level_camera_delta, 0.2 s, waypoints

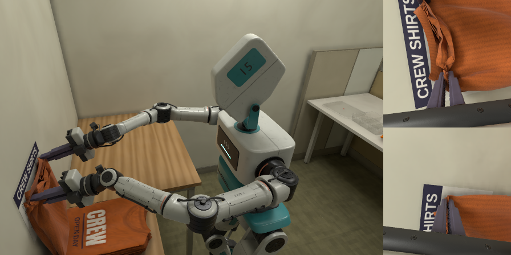R -540 617 772, -93 29 -23, 28 96 8, 5. L -485 643 590, -95 29 -8, 28 96 8, 9. Base. Camera 1771, 1 52 85, 100 -2 0

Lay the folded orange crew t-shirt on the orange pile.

R495505499500500500495 L495505499500500500496 B500500500
